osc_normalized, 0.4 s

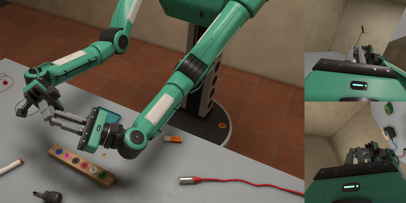R 863 11 222, 45 89 11, -34 28 -90, 13. L 856 33 230, 46 -79 40, -89 -40 23, 13. Camera 1111 514 735, -60 -43 -68, -58 82 0

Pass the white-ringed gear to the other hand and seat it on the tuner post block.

[0.007, -0.017, -0.006, 0.000, 0.000, 0.000, 0.54, -0.005, 0.015, 0.005, 0.000, 0.000, 0.000, 1.00]
